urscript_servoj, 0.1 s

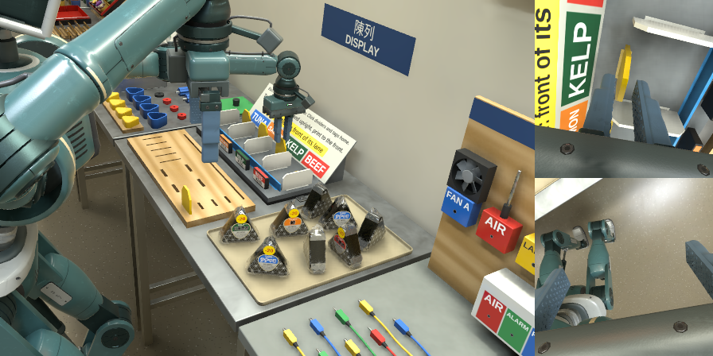R joints 165 58 -125 99 -49 116 -142, 324 -330 412, 0 0 -100, 0 -100 0, 110. L joints 85 24 -80 37 81 -92 -62, 637 293 88, 0 0 -100, -96 -26 0, 18. Torso joints 385. Base. Camera 229 -979 725, 24 83 -50, 97 -25 7
servoj([2.8817, 1.0127, -2.1895, 1.7298, -0.8614, 2.0164, -2.4716]) # right
rq_move(0) # right
servoj([1.4910, 0.4244, -1.3963, 0.6525, 1.4137, -1.5979, -1.0846]) # left
rq_move(213) # left
set_torso([0.385])
set_base([0.000, 0.000, 0.0000])

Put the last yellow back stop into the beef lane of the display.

servoj([2.8814, 1.0158, -2.1906, 1.7359, -0.8629, 2.0131, -2.4693]) # right
servoj([1.5267, 0.4849, -1.4080, 0.8044, 1.4430, -1.6456, -0.9926]) # left
set_torso([0.387])
